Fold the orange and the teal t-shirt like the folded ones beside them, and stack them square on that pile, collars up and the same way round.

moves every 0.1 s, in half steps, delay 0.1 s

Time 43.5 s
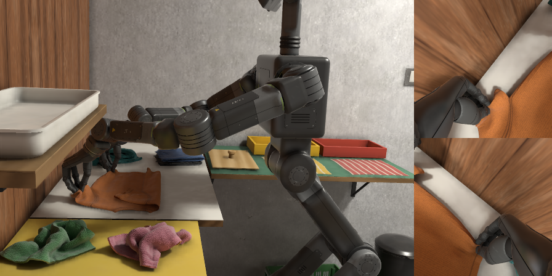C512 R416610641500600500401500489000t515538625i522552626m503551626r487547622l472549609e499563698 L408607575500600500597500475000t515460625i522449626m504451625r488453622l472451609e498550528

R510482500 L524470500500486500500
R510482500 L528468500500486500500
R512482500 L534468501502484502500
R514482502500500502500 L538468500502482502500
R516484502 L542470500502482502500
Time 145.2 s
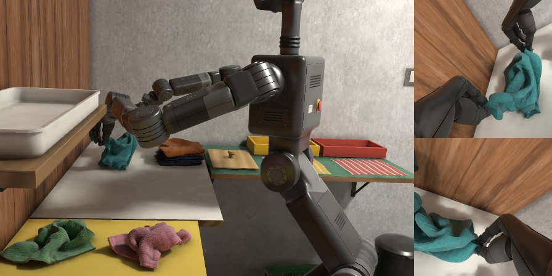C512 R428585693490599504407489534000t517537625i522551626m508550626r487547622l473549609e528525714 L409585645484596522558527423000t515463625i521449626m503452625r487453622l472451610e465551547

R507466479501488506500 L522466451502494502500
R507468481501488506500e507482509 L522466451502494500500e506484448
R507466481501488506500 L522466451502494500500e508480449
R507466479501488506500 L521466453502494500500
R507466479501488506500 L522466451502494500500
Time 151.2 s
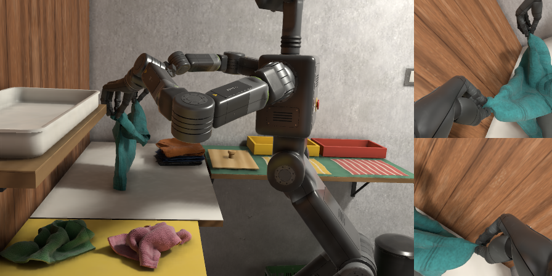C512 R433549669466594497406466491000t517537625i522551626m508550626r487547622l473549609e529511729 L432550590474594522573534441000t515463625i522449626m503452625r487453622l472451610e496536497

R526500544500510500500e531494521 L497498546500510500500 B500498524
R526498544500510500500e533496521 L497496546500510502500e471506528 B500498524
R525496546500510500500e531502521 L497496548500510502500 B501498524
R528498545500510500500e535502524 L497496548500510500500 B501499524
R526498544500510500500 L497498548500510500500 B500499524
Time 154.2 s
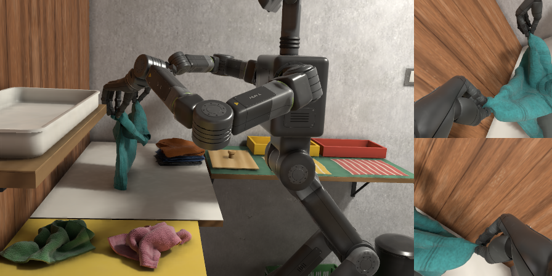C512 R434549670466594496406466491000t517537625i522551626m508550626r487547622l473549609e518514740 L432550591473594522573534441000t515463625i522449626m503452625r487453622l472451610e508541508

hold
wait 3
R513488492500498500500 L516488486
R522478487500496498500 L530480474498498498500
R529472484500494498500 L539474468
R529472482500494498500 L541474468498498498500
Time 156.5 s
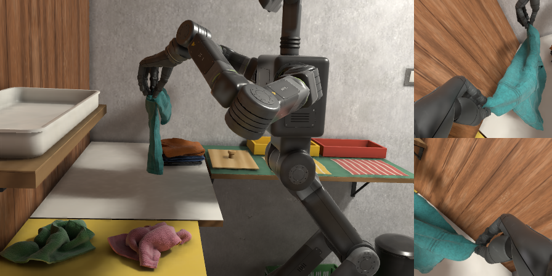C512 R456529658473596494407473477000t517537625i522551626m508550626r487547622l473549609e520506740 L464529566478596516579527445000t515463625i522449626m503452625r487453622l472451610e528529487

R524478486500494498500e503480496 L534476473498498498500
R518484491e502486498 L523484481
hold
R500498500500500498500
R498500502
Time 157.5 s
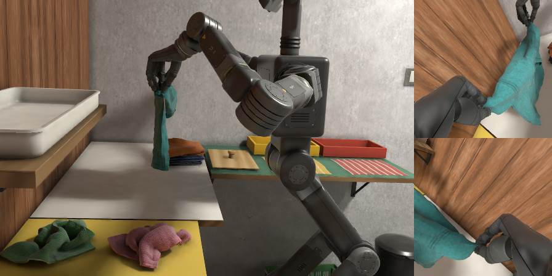C512 R461525656475597493407474474000t517537625i522551626m508550626r487547622l473549609e520503739 L470525561479597515580526446000t515463625i522449626m503452625r487453622l472451610e534526484

hold
R500498500
L500498500
hold
hold
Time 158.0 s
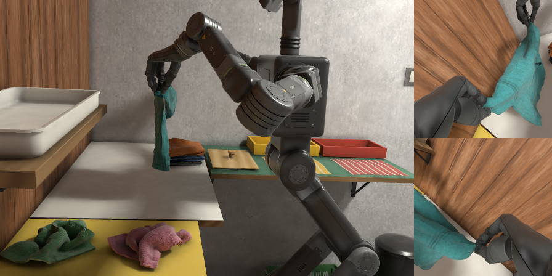C512 R460526656475597493407474474000t517537625i522551626m508550626r487547622l473549609e520503739 L470526561479597515580526446000t515463625i522449626m503452625r487453622l472451610e534526484

hold
hold
hold
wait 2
R534508503500492498500 L534508501498502498500
R568518506503484496500 L568518504497506495500
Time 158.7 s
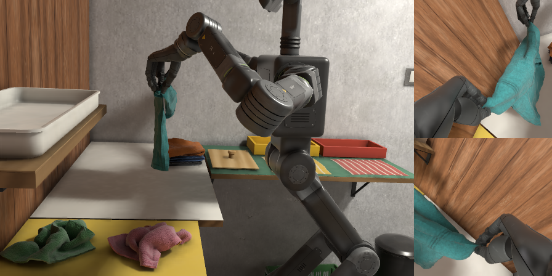C512 R460525656475597493407474474000t517537625i522551626m508550626r487547622l473549609e520503739 L470526561479597515580526446000t515463625i522449626m503452625r487453622l472451610e534526484

R582522508503480494500 L582522504497506495500
R576522507501480494500 L578522506497506495500
R554520506501486494500 L566526504497506495500
R524512504501492496500 L552526504497506495500
L528518500
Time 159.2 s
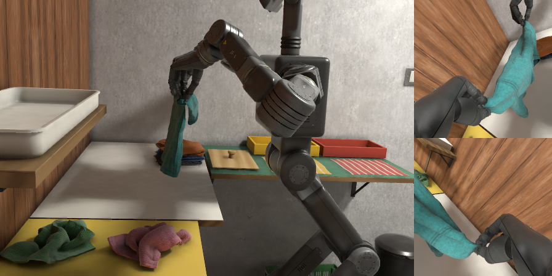C512 R477531658480598491411478460000t517537625i522551626m508550626r487547622l473549609e531509745 L488531563482598513578522441000t515463625i522449626m503452625r487453622l472451610e546525479

L508506499
hold
R498498500
R500498500
hold
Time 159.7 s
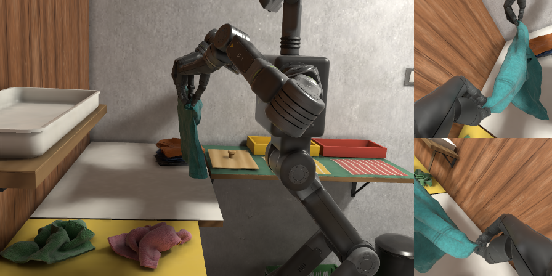C512 R478532658481598491411479459000t517537625i522551626m508550626r487547622l473549609e532509745 L492534563484598512577520440000t515463625i522449626m503452625r487453622l472451610e549525478

hold
hold
L498500500
hold
hold
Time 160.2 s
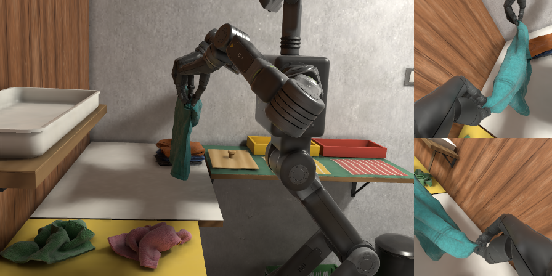C512 R478531658481598491411479459000t517537625i522551626m508550626r487547622l473549609e532509745 L491534563484598512577520440000t515463625i522449626m503452625r487453622l472451610e549525478

L498498500
hold
hold
hold
hold
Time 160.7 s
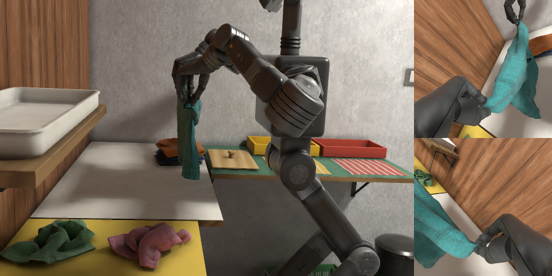C512 R478531658481598491411479459000t517537625i522551626m508550626r487547622l473549609e532509745 L491534563484598512577520440000t515463625i522449626m503452625r487453622l472451610e549525478

hold
hold
hold
hold
hold
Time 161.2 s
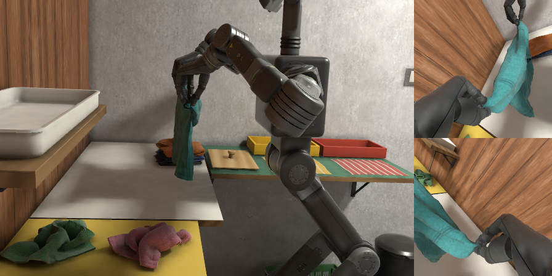C512 R478531658481598491411479459000t517537625i522551626m508550626r487547622l473549609e532509745 L491534563484598512577520440000t515463625i522449626m503452625r487453622l472451610e549525478

hold
hold
hold
hold
hold
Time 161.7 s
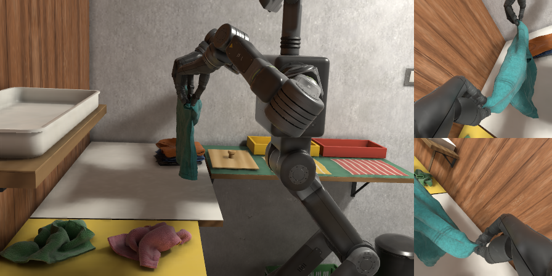C512 R478531658481598491411479459000t517537625i522551626m508550626r487547622l473549609e532509745 L491534563484598512577520440000t515463625i522449626m503452625r487453622l472451610e549525478

hold
hold
hold
R508508499506494487500 L504506501490502488500e471498508
R516516498514488474500 L510512503481506477500
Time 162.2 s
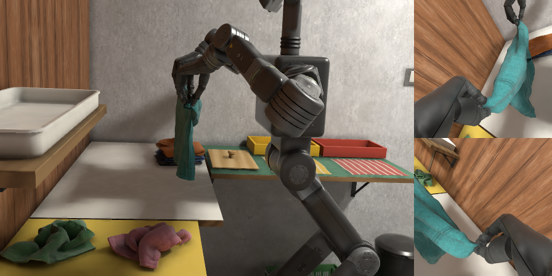C512 R478531658481598491411479459000t517537625i522551626m508550626r487547622l473549609e532509745 L491534563484598512577520440000t515463625i522449626m503452625r487453622l472451610e549525478

R518522499517486468500 L507514505478506472500
R514524500515488470500 L506518503478506474500
R512526500514490472500 L506520503479506479500
R512526500514490476500 L506522503483506481500
R510526500511492481500e481490489 L504522501486504484500
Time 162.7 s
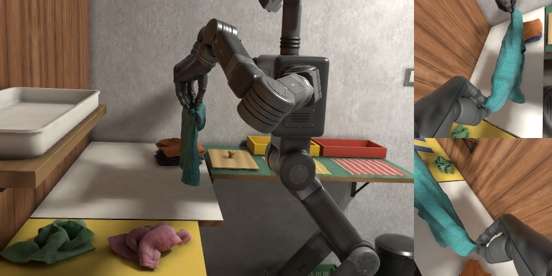C512 R483537658505600503414506449000t517537625i522551626m508550626r487547622l473549609e525506742 L494538563505600495576493435000t515463625i522449626m503452625r487453622l472451610e534524484

R508528499508492485500 L502524500488502486500
R506528499506494489500 L502524500491502491500
R502528498505498493500 L500526502495502495500
R500530500 L498530500
R496532499 L496532499
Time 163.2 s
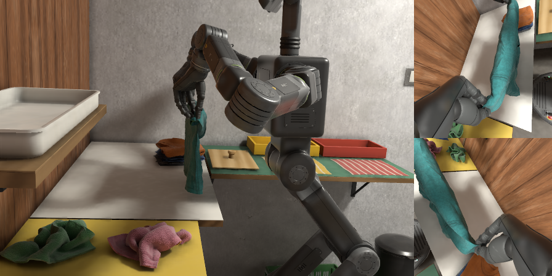C512 R485545658517598512419521446000t517537625i522551626m508550626r487547622l473549609e521506740 L495545563516598486573479434000t515463625i522449626m503452625r487453622l472451610e528526487

R492534499 L494532499
R488534498 L488534498
R476534498 L474536496
R462534496500504502500 L462536496500498502500
R448536496497508504500 L448536496502494502500
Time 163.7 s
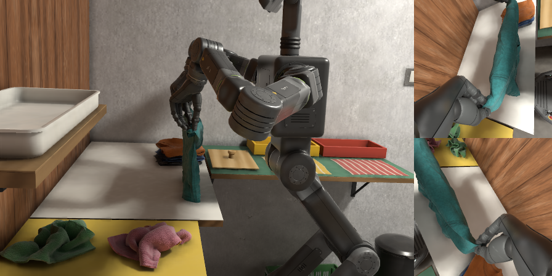C512 R482554658518598512419521446000t517537625i522551626m508550626r487547622l473549609e520509740 L492554563516598486573479434000t515463625i522449626m503452625r487453622l472451610e530530486

R436538496497510504500 L436536494504492503500
R430538495497512504500 L430538493504492503500e493516509
R430540495499512504500 L430540493501492504500
R434542496499512506500 L434542494503492505500
R440546497497512506500 L438546493503492505500
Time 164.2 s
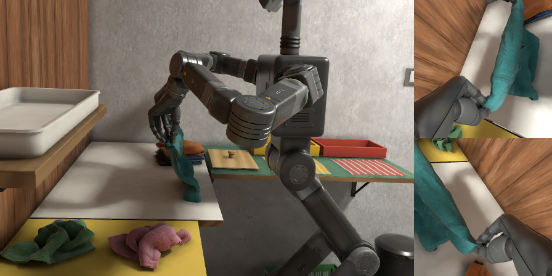C512 R466564657516598509414519453000t517537625i522551626m508550626r487547622l473549609e512512736 L476564561515598489577481439000t515463625i522449626m503452625r487453622l472451610e528535489

R442548495497512508500e474510482 L440548493503492507500
R442550495497512508500e473514480 L442550493503492507500
R442550495499512508500e471516477 L442552495503492507500
R444552496499514506500 L444552496503492507500
R446550498497514508500 L446550494505494507500
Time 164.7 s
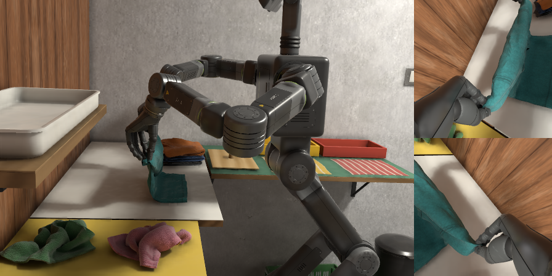C512 R450577655512599505408513462000t517537625i522551626m508550626r487547622l473549609e505516730 L460577559512599492582486444000t515463625i522449626m503452625r487453622l472451610e525541492

R448552498497512508500 L448552494505494507500
R450548496499510508500 L448548494503494507500
R450546496499510508500 L452546497503494509500
R452546499499512508500 L452546495505494509500
R454544497498512510500 L455546493505496507500
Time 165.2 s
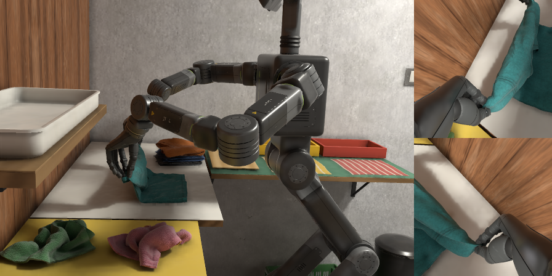C512 R436590654507600503404508472000t517537625i522551626m508550626r487547622l473549609e499522724 L445590558507600496585492448000t515463625i522449626m503452625r487453622l472451610e523548497

R454544497498510510500 L455544493503496507500
R456542497499508508500 L456542495503496507500
R460540498499506506500e480522473 L460540496503496507500
R466534497499506504500e482516475 L464536497
R470530499e485514478 L470532497
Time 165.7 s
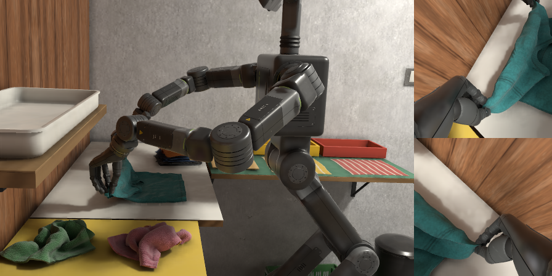C512 R424602652501600501402501480000t517537625i522551626m508550626r487547622l473549609e494529717 L433602556501600500587499451000t515463625i522449626m503452625r487453622l472451610e520553502

R472526498e487516478 L472526498
R476526498e487514478 L476524498
R480522499 L480520499
R488512500 L488512498
L496502499500500502500
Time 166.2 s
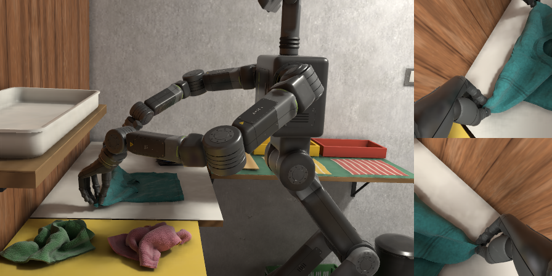C512 R416610652501600501402501481000t517537625i522551626m508550626r487547622l473549609e490533711 L426610555501600500587499451000t515463625i522449626m503452625r487453622l472451610e516556508

hold
hold
hold
hold
L504496499
hold
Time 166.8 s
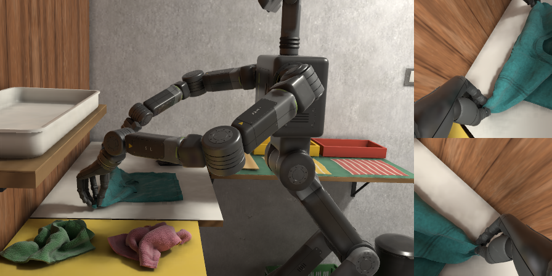C512 R416610652500600501402500481000t517537625i522551626m508550626r487547622l473549609e490533711 L425610555500600500587500451000t515463625i522449626m503452625r487453622l472451610e516557508

hold
hold
Rt503538481 L502498500t504463481
Rt502527488i498488495m496495496r500505500l498505501 Lt503473488i498513494m501502497r499495501l499495500
R502496502t499505497i499504499m497507499r500513501l498514501 L502498498t501495497i499496499m501489501r499483502l498488501
Rt499488499i499516500m498519500r500521500l499523501 Lt500512499i499485500m500481500r499481500l499480501
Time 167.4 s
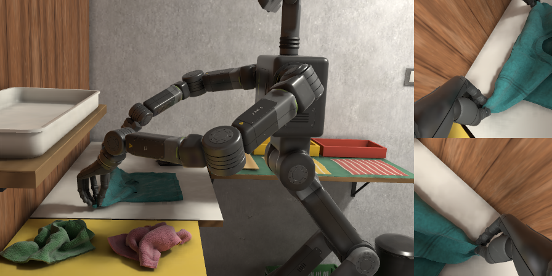C512 R416610652500600501402500481000t516537625i522551626m507550626r487548622l472550610e490533711 L426610555500600500587500451000t515462625i522448626m503452625r487452622l472450609e516557508

Rt499485500i499517500m499515500l501517500 L502496498t500516500i499484500m501484500r501487499l500486500
R502496500t499483500i500516499m499514499l501508499 Lt500518501i499484499m500487500r501493498l501493499
Rt500493500i500507499m499505499r500504500l501503499 Lt500507500i500493499m500494500r501495499l501495499
R502494500t500499500i500501500 L502494500t500501500i500499499
R502484500500498502500i500499500 L502484500
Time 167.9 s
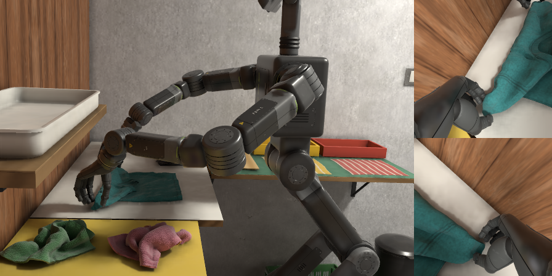C512 R416610652500600501402500482033t515523624i521571625m504570625r487569622l472571610e490533711 L426610555500600500587500451032t515477624i521429625m504431625r487432621l472432610e516556508

R504474501 L504474501502498502500e500486490
R506460499497496504500 L506460501503496505500m500501500
R510454500497496506500 L510452502503496505500
R512454498499494506500 L512454504503496505500
R512460498499494506500 L512460504503496505500
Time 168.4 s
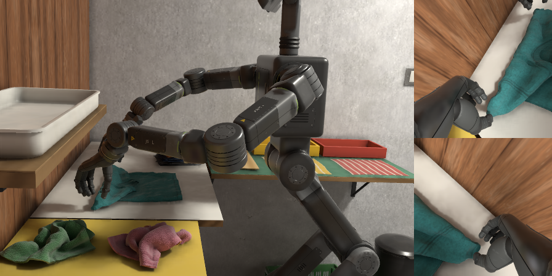C512 R416603652498600500402498479031t515524624i521570625m504570625r487570622l472572610e492530714 L427603555498600501588502453030t515476624i521431625m504431625r488430621l472429609e517554505

R513468496499492506500 L514470504503496505500
R517478494499492506500 L515478508503498507500
R522484491499492506500 L520484513503498507500
R526486488497492506500 L524486516503496507500
R531486484497490508500 L529486521503496507500
